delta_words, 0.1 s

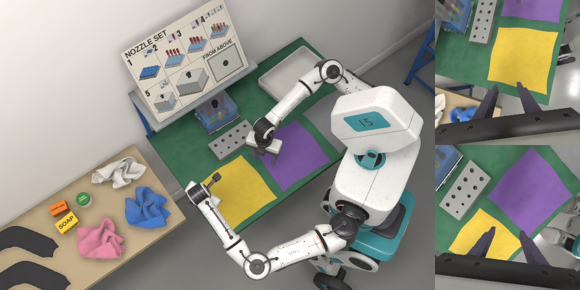R 36 1632 779, 0 100 0, 92 0 -39, 67. L -188 1641 629, 2 95 31, 82 16 -55, 52. Base. Camera 1763, -8 88 46, 100 9 0

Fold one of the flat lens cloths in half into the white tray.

R left 9 down 14 near 4 cw 8 close 5 L right 4 down 13 away 2 tipnear 5 cw 5 tipleft 1
